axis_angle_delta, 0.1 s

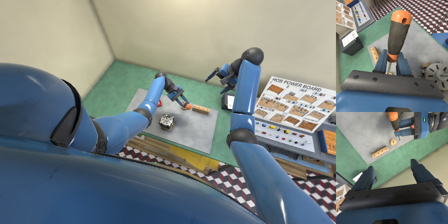R 636 8 348, 5 37 -93, 12 92 37, 94. L 570 132 172, -11 -80 -59, -80 42 -42, 27. Base. Head 25 60. Camera 91 27 912, 45 21 -87, 43 -90 0

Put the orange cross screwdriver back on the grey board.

right position: 0.3 -0.6 0.2; rotation: -0.03 0.00 -1.00 1.1
left position: -0.3 -0.9 -0.9; rotation: 0.23 -0.63 -0.74 14.8; gripper: 1.4
base: 0.0 0.0 0.0
head: -0.1 0.0
